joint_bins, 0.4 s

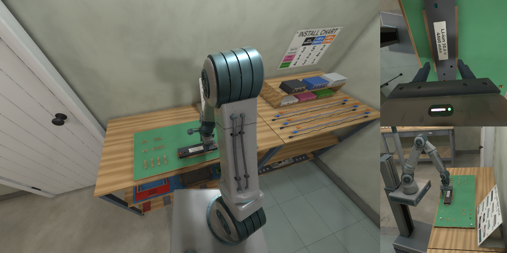R joints -25 23 -18 132 17 26 69, 421 57 74, 1 0 -100, 97 24 1, 70. Torso joints 551. Base. Camera 2 149 720, 66 -1 -75, -2 -100 0

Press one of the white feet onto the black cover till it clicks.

177 130 125 118 125 138 78 63 128 128 128 128
